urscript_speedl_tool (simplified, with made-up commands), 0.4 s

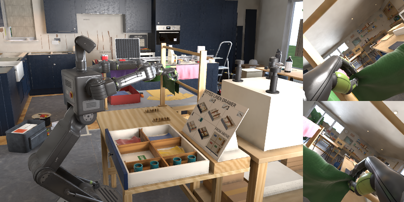R 183 406 1993, 59 78 22, 73 -63 27, 0, tips 15 38 123, 23 51 124, 6 52 125, -10 43 56, -22 42 51. L 110 408 2211, 61 77 18, -74 63 -22, 0, tips 16 -41 122, 23 -54 124, 6 -53 123, -10 -43 56, -22 -42 51. Base. Camera 717, 0 28 96, 100 0 0

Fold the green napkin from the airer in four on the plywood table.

right: speedl(in_tool([0.001, 0.003, -0.006, 0.00, 0.00, 0.00]), a=5)
right: rq_move(255)
right: set_thumb([0.000, 0.000, 0.000])
right: set_index([0.000, 0.000, 0.000])
right: set_middle([0.000, 0.000, 0.000])
right: set_ring([0.000, 0.000, 0.000])
right: set_little([0.000, 0.000, 0.000])
left: speedl(in_tool([-0.001, -0.004, -0.006, 0.00, 0.00, 0.00]), a=5)
left: rq_move(255)
left: set_thumb([0.000, 0.000, 0.000])
left: set_index([0.000, 0.000, 0.000])
left: set_middle([0.000, 0.000, 0.000])
left: set_ring([0.000, 0.000, 0.000])
left: set_little([0.000, 0.000, 0.000])
set_base([0.000, 0.000, 0.000])
